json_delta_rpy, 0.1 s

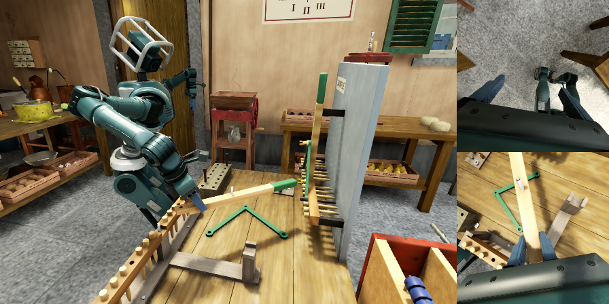R 174 -686 181, 46 8 -89, 17 -99 0, 27. L 298 279 278, 0 0 -100, 0 -100 0, 110. Base. Camera 93 -1266 571, 26 89 -37, 96 -28 -1

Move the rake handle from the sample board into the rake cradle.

{"right": {"position": {"x": -6.1, "y": -0.7, "z": -0.6}, "rotation": {"roll": -0.2, "pitch": 0.0, "yaw": -3.6}, "grip": 0.00}}
